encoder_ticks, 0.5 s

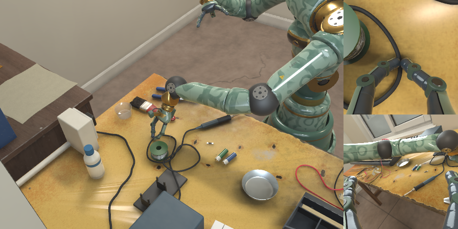R joints 24 41 -4 122 118 -66 65, 346 -86 240, 7 99 -7, 92 -9 -37, 83, tips 0 -50 96, 0 49 97. L joints 68 25 -70 66 -150 74 -15, 575 175 12, 48 29 -83, 52 -86 0, 0, tips 0 5 98, 0 -5 98. Torso joints 300. Camera 545 890 792, -3 -72 -70, -99 11 -7
2326,2510,1998,3440,3392,1295,2793,83,0,-50,96,0,49,97,2817,2331,1254,2798,345,2889,1874,0,0,5,98,0,-5,98,300

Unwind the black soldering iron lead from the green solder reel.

2325,2510,1998,3442,3392,1295,2793,83,0,-49,96,0,49,97,2844,2364,1266,2882,368,2961,1877,0,0,-29,69,0,35,52,300
